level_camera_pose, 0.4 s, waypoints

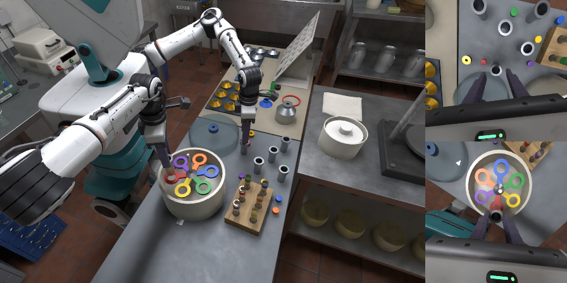R -166 571 462, 0 100 0, 11 0 -99, 37. L 100 677 658, -1 100 0, -6 0 -100, 54. Base. Camera 1654, -3 73 68, 100 4 0
R458643365500600500511500401037 L525669415499600500494500400054 B500500500

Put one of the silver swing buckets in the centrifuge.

R458649365500600500511500401032 L525673415499600500494500400054
